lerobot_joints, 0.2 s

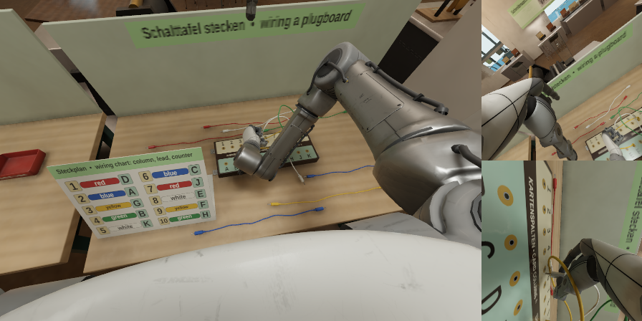R joints 78 29 -132 110 16 -101 96, 585 -194 872, 33 -75 -57, 94 34 9, 0, tips 18 40 122, 20 62 124, 7 48 68, -11 47 60. L joints 117 32 -69 84 -98 95 -103, 553 -106 1361, 0 0 -100, -100 0 0, 73, tips 9 10 133, 16 -112 134, 6 -47 80, -11 -44 71. Torso joints 813. Base. Head -10 59. Camera 123 -14 1496, 50 -9 -86, -18 -98 0
{"right_j1.pos": 77.7, "right_j2.pos": 29.2, "right_j3.pos": -131.7, "right_j4.pos": 110.4, "right_j5.pos": 16.0, "right_j6.pos": -100.6, "right_j7.pos": 95.6, "right_grip.pos": 0, "right_thumb_x.pos": 18.0, "right_thumb_y.pos": 40.1, "right_thumb_z.pos": 121.5, "right_index_x.pos": 20.4, "right_index_y.pos": 62.2, "right_index_z.pos": 123.7, "right_middle_x.pos": 7.2, "right_middle_y.pos": 48.2, "right_middle_z.pos": 67.9, "right_ring_x.pos": -10.8, "right_ring_y.pos": 46.7, "right_ring_z.pos": 60.3, "left_j1.pos": 117.2, "left_j2.pos": 31.7, "left_j3.pos": -68.6, "left_j4.pos": 84.3, "left_j5.pos": -97.6, "left_j6.pos": 94.6, "left_j7.pos": -102.6, "left_grip.pos": 71, "left_thumb_x.pos": 8.7, "left_thumb_y.pos": 10.1, "left_thumb_z.pos": 133.0, "left_index_x.pos": 16.4, "left_index_y.pos": -112.2, "left_index_z.pos": 134.0, "left_middle_x.pos": 6.5, "left_middle_y.pos": -46.9, "left_middle_z.pos": 80.3, "left_ring_x.pos": -10.5, "left_ring_y.pos": -43.6, "left_ring_z.pos": 71.3, "t1.pos": 813.4, "forward.pos": 0.0, "left.pos": 0.0, "turn_left.pos": 0.0, "pan.pos": -10.4, "tilt.pos": 59.0}

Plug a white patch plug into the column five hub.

{"right_j1.pos": 77.7, "right_j2.pos": 28.6, "right_j3.pos": -131.0, "right_j4.pos": 110.2, "right_j5.pos": 16.5, "right_j6.pos": -100.9, "right_j7.pos": 95.1, "right_grip.pos": 0, "right_thumb_x.pos": 20.6, "right_thumb_y.pos": 61.9, "right_thumb_z.pos": 112.0, "right_index_x.pos": 22.8, "right_index_y.pos": 41.0, "right_index_z.pos": 110.5, "right_middle_x.pos": 7.2, "right_middle_y.pos": 47.9, "right_middle_z.pos": 67.9, "right_ring_x.pos": -10.8, "right_ring_y.pos": 46.8, "right_ring_z.pos": 60.3, "left_j1.pos": 117.2, "left_j2.pos": 31.7, "left_j3.pos": -68.6, "left_j4.pos": 84.4, "left_j5.pos": -97.6, "left_j6.pos": 94.6, "left_j7.pos": -102.6, "left_grip.pos": 71, "left_thumb_x.pos": 8.8, "left_thumb_y.pos": 9.9, "left_thumb_z.pos": 133.1, "left_index_x.pos": 16.3, "left_index_y.pos": -112.5, "left_index_z.pos": 134.8, "left_middle_x.pos": 6.6, "left_middle_y.pos": -47.5, "left_middle_z.pos": 80.6, "left_ring_x.pos": -10.4, "left_ring_y.pos": -43.1, "left_ring_z.pos": 71.8, "t1.pos": 813.4, "forward.pos": 0.0, "left.pos": 0.1, "turn_left.pos": 0.0, "pan.pos": -10.4, "tilt.pos": 59.0}
